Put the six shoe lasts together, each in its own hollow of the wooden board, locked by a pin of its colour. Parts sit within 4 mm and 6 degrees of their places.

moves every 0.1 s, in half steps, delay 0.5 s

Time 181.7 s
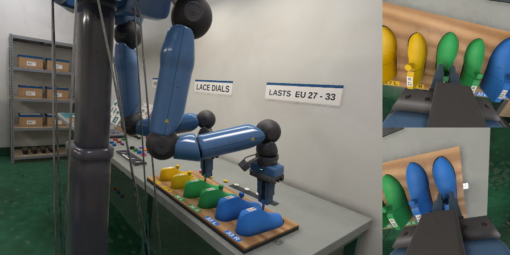C509 R568587444512599508559499419016e483543433 L524589501512599506559498419016e441543518

R500500500500500500512 L499502502500500500512
hold
hold
hold
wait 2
R500490500500500500540 L498488499500500500540
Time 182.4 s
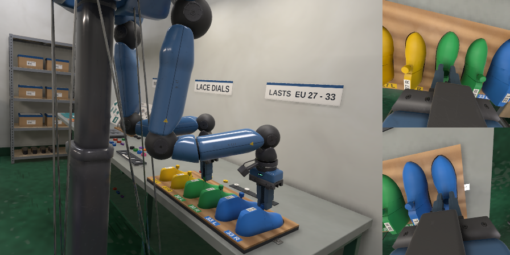C509 R568590444512599508559499419016e482543433 L524592501512599506559498419016e440543518

R500474500500500500540 L498472499500500500540
R512454492500500497540 L496452510500500497540
R534436482501500493538 L491430532500500494538
R548424473499500492500 L485418548499500492500
R549418465498500490500 L484414555501500490500
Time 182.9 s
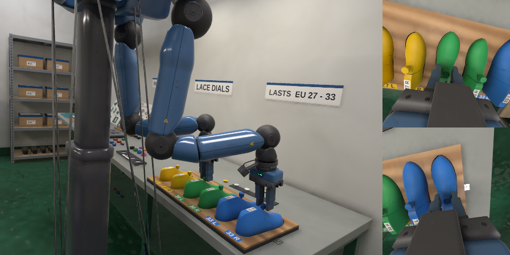C509 R568590444512599508559499419028e482543433 L524592501512599506559498419028e440543518

R544420464499502489500 L484420555502500489500
R540430463499502489500 L484430552501500490500
R533452468499500492500 L486450544499500492500
R525474477500500494500 L488472532501500493500
R517490486498500496500 L493490520
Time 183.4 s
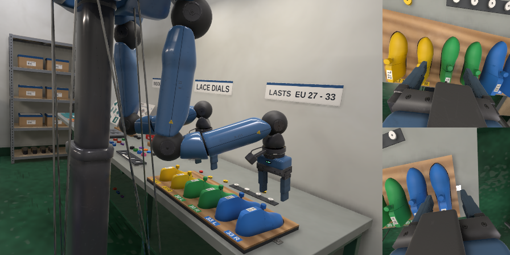C509 R574577440516598508559497419075e489544434 L522577507516599506559495419094e438544519

hold
hold
hold
hold
hold
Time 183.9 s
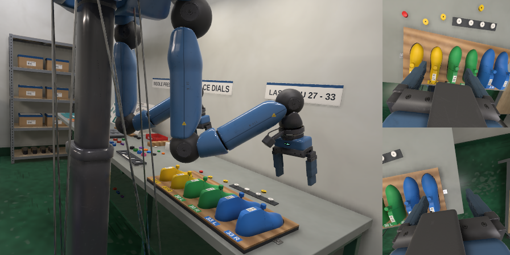C509 R584561432525597508558491419094e501544434 L518561519525597506558490419094e434544520

hold
R500498500
hold
hold
hold
hold
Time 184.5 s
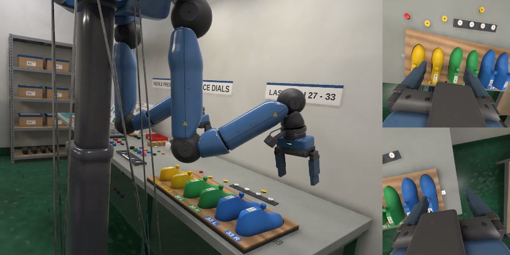C509 R585561431526596507558490419094e501544434 L518561520525597506558490419094e434544520

hold
R499500502
hold
hold
R500500500
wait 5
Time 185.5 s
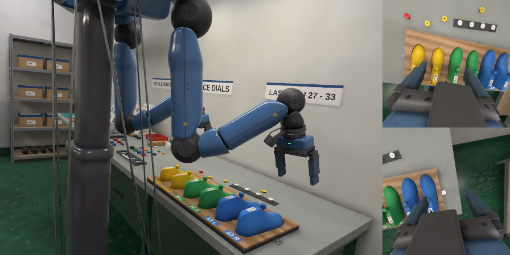C509 R585561431526596507558490419094e501544434 L518561520525597506558490419094e434544520

hold
hold
hold
hold
hold
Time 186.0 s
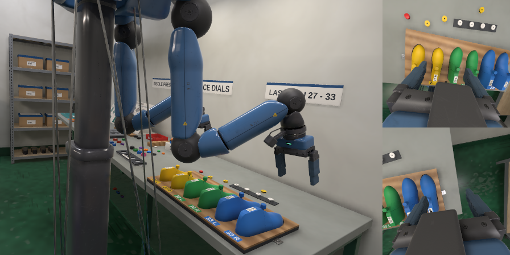C509 R585561431526596507558490419094e501544434 L518561520525597506558490419094e434544520

done
